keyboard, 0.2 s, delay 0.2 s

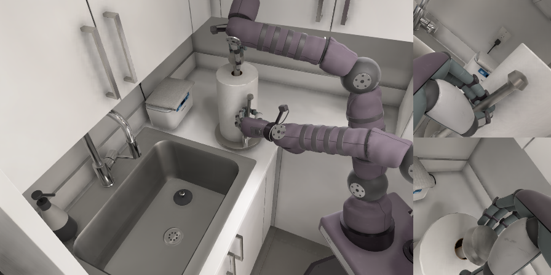R 49 608 1008, 1 100 -1, -9 1 100, 73, tips 15 -2 140, 21 86 140, 4 86 141, -13 86 136, -27 89 121. L 83 772 926, -8 23 97, 100 0 8, 0, tips 13 -36 138, 20 -42 140, 5 -43 140, -13 -54 136, -27 -50 120. Camera 975, -6 70 72, 100 9 0

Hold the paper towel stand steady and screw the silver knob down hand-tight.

R> q16 x19 thumb 0 12 0 index 0 -13 0 middle 0 -12 0 ring 0 -12 0 little 0 -12 0
